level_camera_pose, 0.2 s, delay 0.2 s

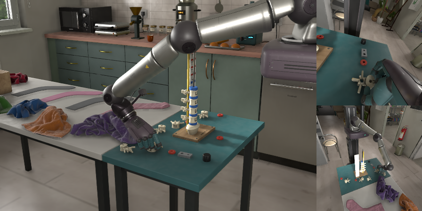R -29 553 1171, 25 95 21, 63 0 -77, 17, tips 17 24 107, 17 68 108, 7 43 65, -10 41 58, -21 41 53. Base. Camera 561, 0 32 95, 100 1 0
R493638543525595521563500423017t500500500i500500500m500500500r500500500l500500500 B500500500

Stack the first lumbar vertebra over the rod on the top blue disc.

R493634541530595512542498409002t500508497i501491497m500501498l500501499
